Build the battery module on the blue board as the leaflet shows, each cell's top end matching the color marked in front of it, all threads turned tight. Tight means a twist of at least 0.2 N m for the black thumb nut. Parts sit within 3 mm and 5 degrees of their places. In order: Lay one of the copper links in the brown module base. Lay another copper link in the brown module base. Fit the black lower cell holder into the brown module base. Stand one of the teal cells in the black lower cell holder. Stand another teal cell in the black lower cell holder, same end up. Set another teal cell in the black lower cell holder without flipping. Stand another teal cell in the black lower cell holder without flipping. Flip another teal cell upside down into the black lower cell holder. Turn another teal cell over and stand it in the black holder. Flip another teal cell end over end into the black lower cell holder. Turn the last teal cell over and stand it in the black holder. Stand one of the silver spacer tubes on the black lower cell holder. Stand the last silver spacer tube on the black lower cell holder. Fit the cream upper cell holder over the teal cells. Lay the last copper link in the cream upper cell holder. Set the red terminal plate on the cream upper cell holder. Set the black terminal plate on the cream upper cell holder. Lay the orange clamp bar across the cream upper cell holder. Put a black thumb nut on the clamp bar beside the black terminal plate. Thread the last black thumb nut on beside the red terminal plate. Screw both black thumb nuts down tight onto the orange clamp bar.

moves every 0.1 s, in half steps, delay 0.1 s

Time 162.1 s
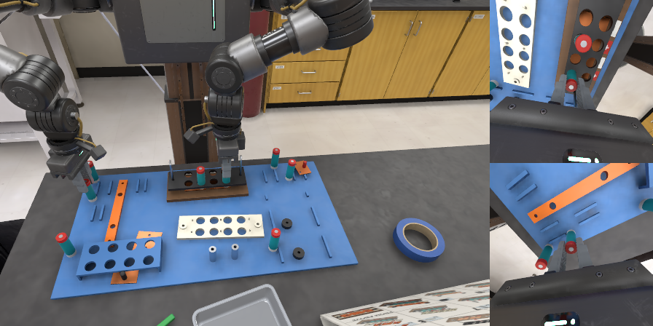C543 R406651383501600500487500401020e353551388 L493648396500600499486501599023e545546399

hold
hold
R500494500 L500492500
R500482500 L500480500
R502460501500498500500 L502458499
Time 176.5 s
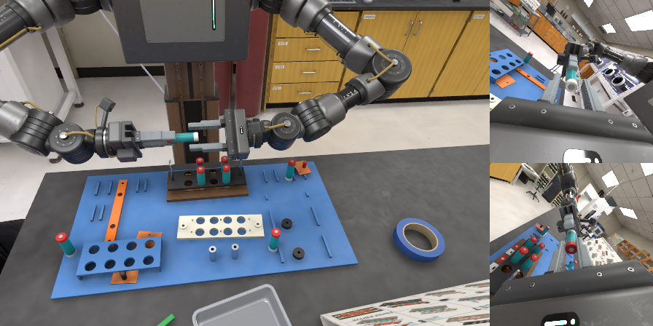C543 R465612387599500514506413451020e341585399 L472612388401500486488450586041e593592432

hold
hold
hold
hold
hold
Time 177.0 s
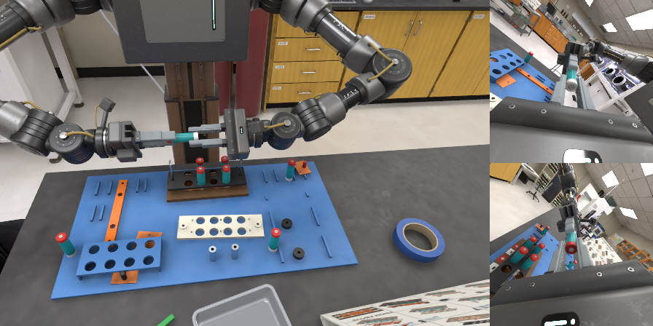C543 R465612387599500514506413451020e341585399 L472612388401501486488450586020e593591432

hold
hold
R500500500500500500521
hold
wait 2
L501498502
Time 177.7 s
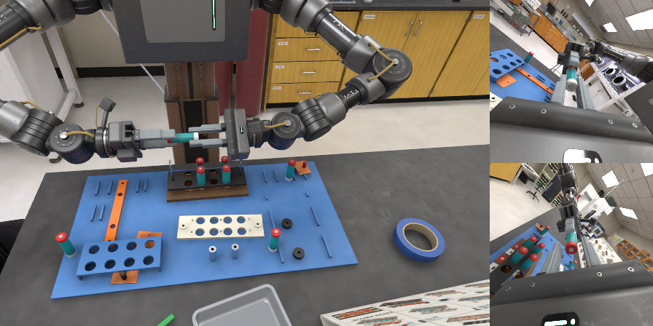C543 R465612387599500514506413451041e341585399 L472612388401501486487450586020e593591432

hold
R492498500 L507498502
R479498499 L518500504
R463500493501500502500 L528502505501500496500
R449504489500500506500 L534506510501500489500
R444512478497500519500 L522514513503500474500
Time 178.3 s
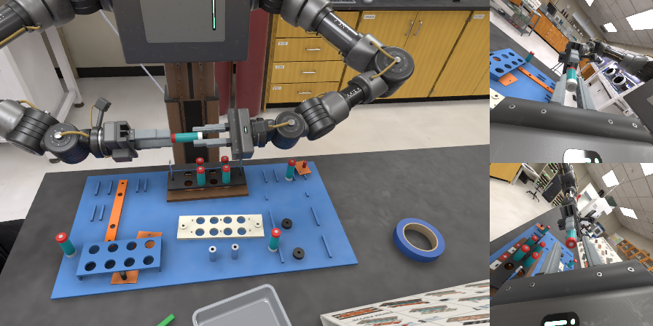C543 R460612386599501513507413451041e336583402 L476612389401502486486450586020e596589435

R443526464495500536500 L502522514506500459500e507438481
R440538446492500554500 L483530515508500444500e488420454
R431546434491500567500 L475536515510500435500e465408433
R425548429491500575500 L475538515511502431500
R420548426490500577500e535396468 L477536516510502429500
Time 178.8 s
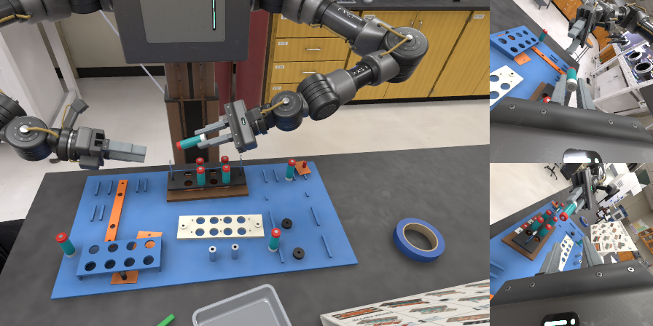C543 R445620375591539512540420455041e333565401 L475619393410542487467455583020e592570423

R418548427490500577500 L478536518509500427500
R416546427488498580500 L480534520509500427500
R412544426488498580500 L482532517509500427500
R412542426488500580500 L482530517511500427500
R414538428490500577500 L484528517510500429500e305406451
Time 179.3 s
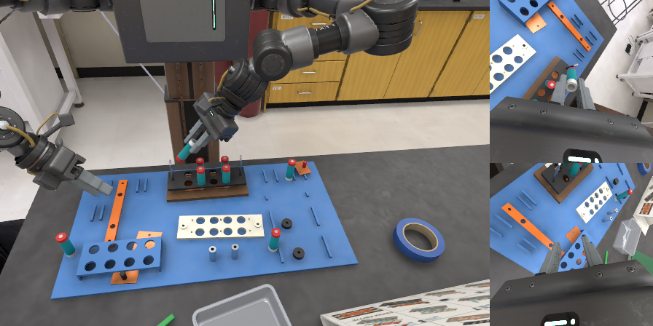C543 R424632357549587507581457461041e349544391 L470628397450587493445475580020e558544403

R420532432490500571500e610466454 L484526519509500431500e304424472
R434524445491500560500e595490462 L488530518507500442500
R455518462493500543500e566506474 L490540515507500455500
R476512480497500526500e541512483 L492544510505500472500
R492506492 L497540505503500487500
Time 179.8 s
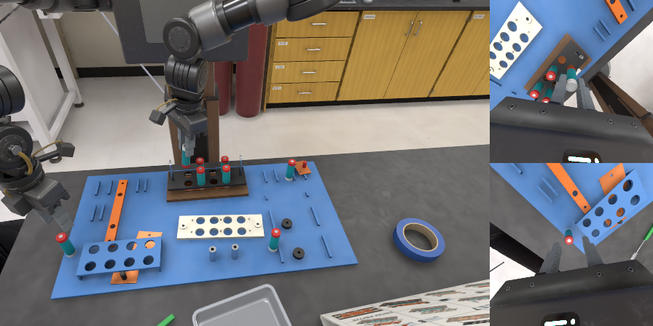C543 R408638344503600500592497462041e368541383 L467636400497600499439499579020e520536399

R499502498499498504500 L501528502
hold
hold
hold
hold
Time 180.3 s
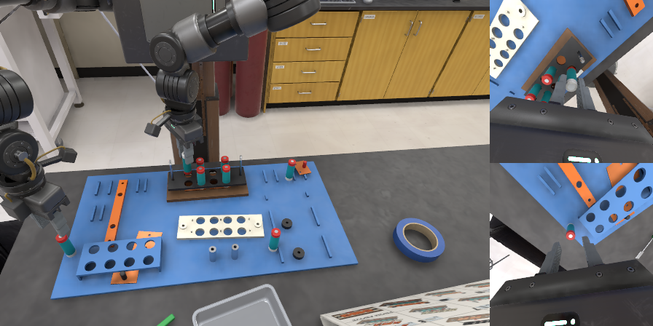C543 R408638343500600500593500462041e369542383 L467641401500600500439500579020e519539398

hold
hold
R502508501 L501504502
R501520504500502500500 L501508502
R501536502 L501512502
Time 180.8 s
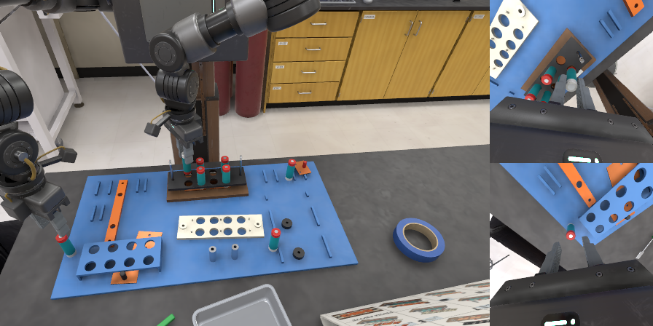C543 R408639343500600500593500462041e369543382 L467641401500600500439500579020e519539398

R499548502 L500514500
R500548500 L500516500
R500540500 L502516499
R502528499 L502516499
R501518502 L501516502
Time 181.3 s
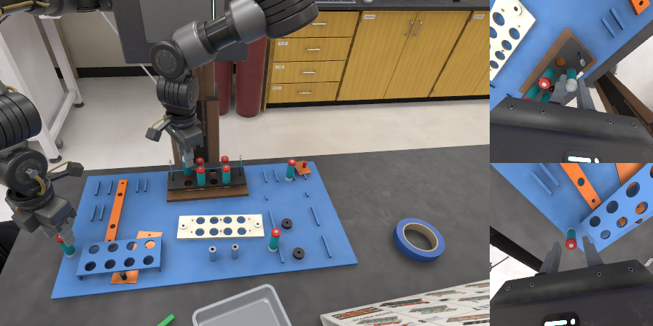C543 R407650343500600500592500462041e370550381 L467645401500600500439500579020e518542397

L499514502
L498510501
hold
hold
L502502499500500500500
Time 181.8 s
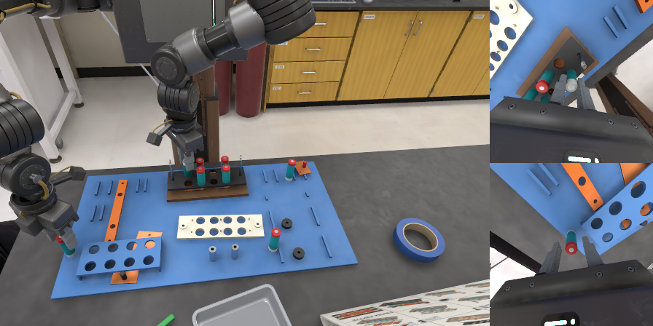C543 R408651344500600500592500462041e370550381 L467648401500600500439500579020e518544397

R500500500500500500460
hold
hold
hold
hold
hold
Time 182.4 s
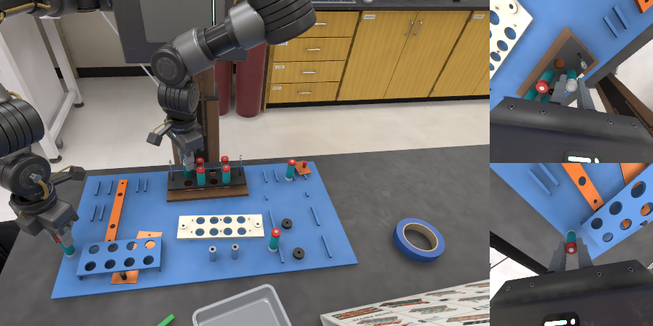C543 R407651344500600500592500462020e370550381 L467648401500600500439500579020e518544397

hold
hold
L500502500500500500510
L500502500500500500508
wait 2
R502494499 L500492500
R502482499 L500480500
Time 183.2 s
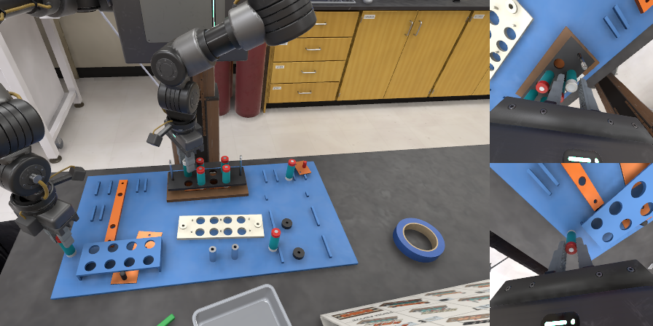C543 R407651343500600500592500462020e370550381 L467648401500600500439500579028e518544397

R507462502501500496500 L502460499
R515440508501500489500 L504438499499500504500
R534434518503500474500 L509432494498500515513
R556446531507500457500 L514444484496500530500
R577458540509500440500 L522460475493500545500
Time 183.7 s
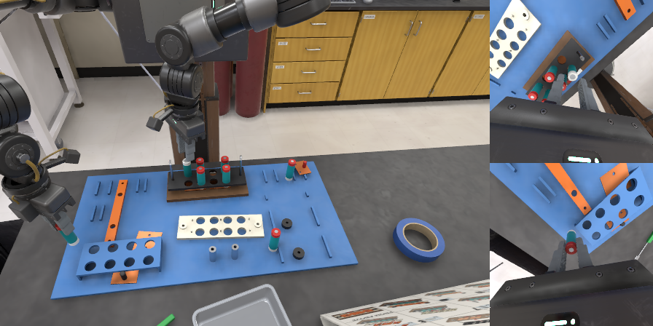C543 R414639347516599502591486462020e362545384 L468635399490600498439495579034e529536398

R588462543511500431500e412538536 L528470466493500560500
R592458544511500427500e421552538 L533470460493500568500
R593454547511500425500e427562538 L537470459492500572500e704584566
R594452549509500425500 L539466461491500573500
R590448549509500425500 L538464463489500573500
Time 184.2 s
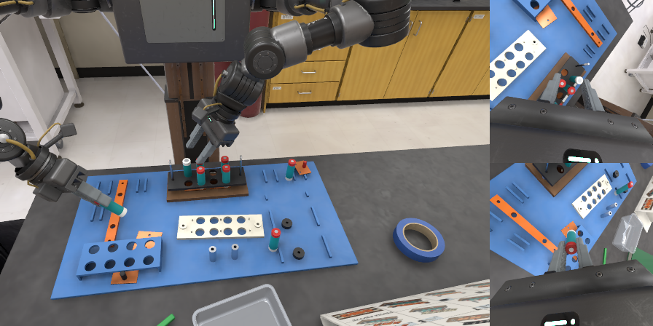C543 R436629357568573509569441459020e344558393 L476627390440580493449469580041e575551410

R585448548510500423500 L539462461489498573500
R582448544511500425500 L541462458491500573500
R578450545511500425500 L542460458491500575500
R573450541510500429500 L543460460489500573500e542590565
R566458536509500440500 L545464465489498567500
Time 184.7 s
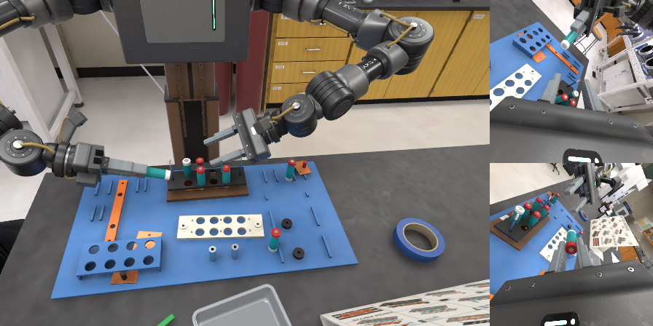C543 R455616368597520514524415453020e339581399 L486617381406530487473452584041e597575430

R559470528506500459500 L538468471492500556500
R550484518502502477500 L519480478494500541500
R540494510501502489500 L494488485496500524500
R526498505501500496500 L473496493499500511500
L466498497
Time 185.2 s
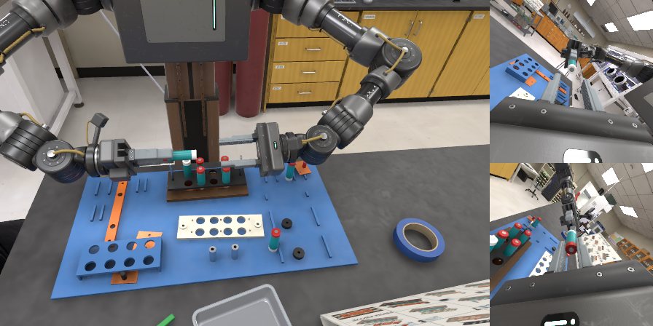C543 R467612372599500513507413450020e345591398 L489612375401501486488450586041e596587434

R502500501 L474500497501500502500
L487500499
hold
hold
L500498500
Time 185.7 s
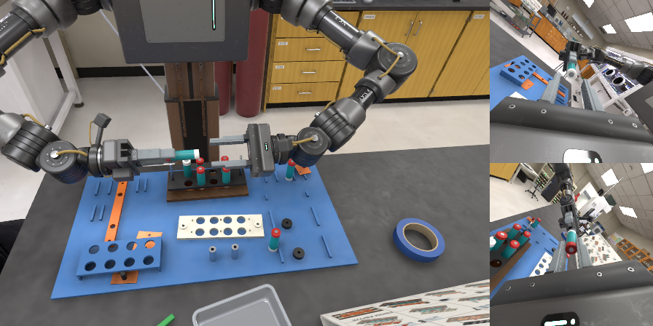C543 R467612372599500514507413450020e346591398 L486612375401500486488450586041e595588432

hold
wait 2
L498498501
hold
hold
L500500500
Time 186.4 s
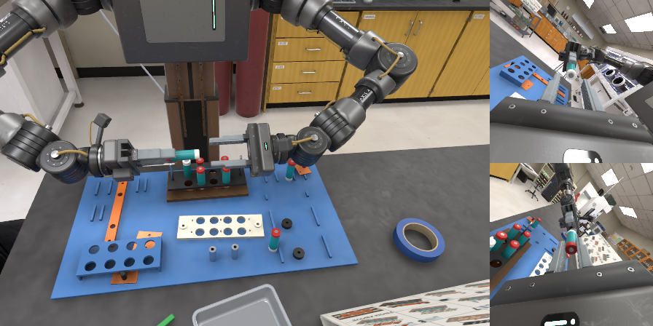C543 R467612372599500514507413450020e346591398 L485612375401500486488450586041e595588432

hold
L498500499
L487500497
L474500497
L457500495
L450500493
L457500493
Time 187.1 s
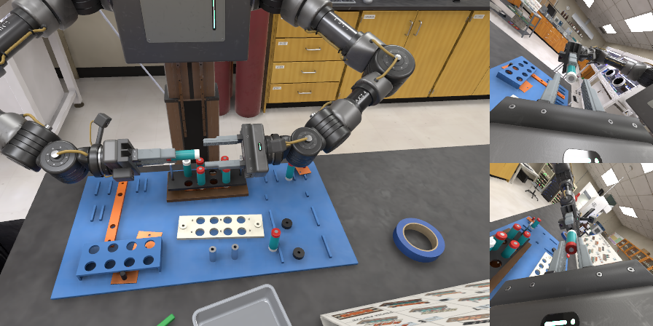C543 R467612372599500514507413450020e346591398 L479612374401500486488450586041e590589428

L472500495
L485500500
hold
hold
L501500502500500500460
